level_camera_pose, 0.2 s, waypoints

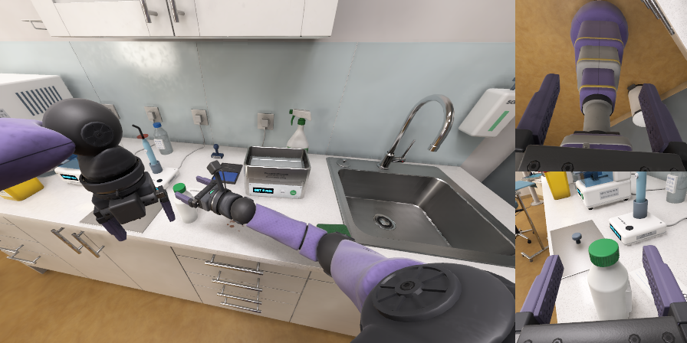R -191 332 363, -88 0 47, 47 0 88, 68. L -197 258 188, 0 100 0, 86 0 51, 68. Camera 500, 0 60 80, 100 0 0
R452583341412500547547500588068 L451565297500600500586500551068

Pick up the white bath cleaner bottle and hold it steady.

R451585341
